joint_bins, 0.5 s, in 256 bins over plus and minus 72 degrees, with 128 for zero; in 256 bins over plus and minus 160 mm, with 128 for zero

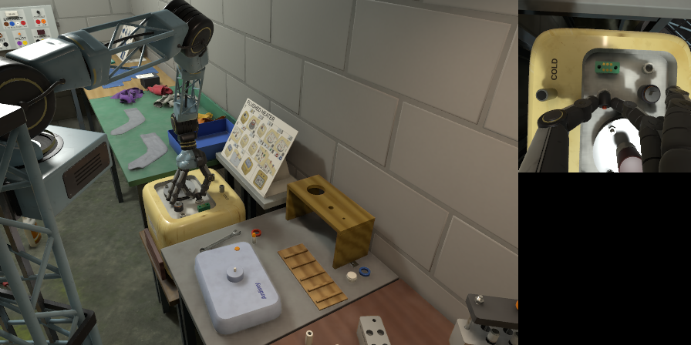R joints 20 81 25 82 -60 51 -92, 691 -133 37, -25 -21 -94, -66 75 1, 18, tips 0 -22 176, 30 108 170, 0 19 178, -30 107 171. Torso joints 822. Camera -456 -644 878, 83 19 -52, 23 -97 0

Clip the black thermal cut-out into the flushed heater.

140 119 127 150 111 90 134 5 128 128 128 128 121 131 128 128 128 128 124 130 128
